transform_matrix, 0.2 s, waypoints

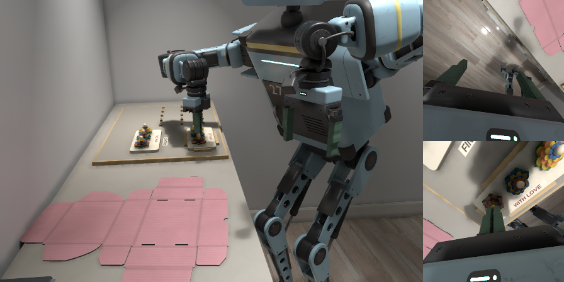R 365 -189 81, -1 0 -100, -87 -49 1, 4. L 450 394 214, 0 0 -100, 0 -100 0, 110. Base. Camera 1040 923 491, -52 -79 -33, -83 56 -2
right matrix: 0.488 -0.873 -0.010 0.365 -0.873 -0.488 0.000 -0.189 -0.005 0.009 -1.000 0.081; gripper: 0.004
left matrix: 1.000 0.000 0.000 0.450 0.000 -1.000 0.000 0.394 0.000 0.000 -1.000 0.214; gripper: 0.110
base: 0.000 0.000 0.000

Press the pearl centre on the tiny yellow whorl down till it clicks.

right matrix: 0.488 -0.873 -0.011 0.365 -0.873 -0.488 0.000 -0.189 -0.005 0.010 -1.000 0.080; gripper: 0.007
